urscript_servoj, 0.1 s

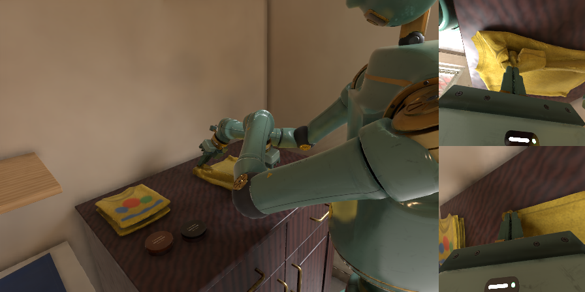R joints 40 26 -26 81 47 -78 -106, 643 -291 52, 64 2 -77, -40 -85 -35, 3. L joints 60 -10 -72 85 91 -112 6, 354 -170 83, -1 -26 -96, 91 -40 10, 2. Torso joints 401. Base. Camera 197 589 487, 35 -87 -35, -93 -36 -6
servoj([0.6959, 0.4616, -0.4469, 1.4073, 0.8181, -1.3596, -1.8584]) # right
rq_move(248) # right
servoj([1.0454, -0.1708, -1.2638, 1.4870, 1.5939, -1.9577, 0.1096]) # left
rq_move(250) # left
set_torso([0.401])
set_base([0.000, 0.000, 0.0000])

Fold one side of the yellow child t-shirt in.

servoj([0.6671, 0.4834, -0.4302, 1.4111, 0.8358, -1.2997, -1.8854]) # right
rq_move(245) # right
servoj([1.0072, -0.2101, -1.2760, 1.4521, 1.5253, -1.9455, 0.1072]) # left
rq_move(255) # left
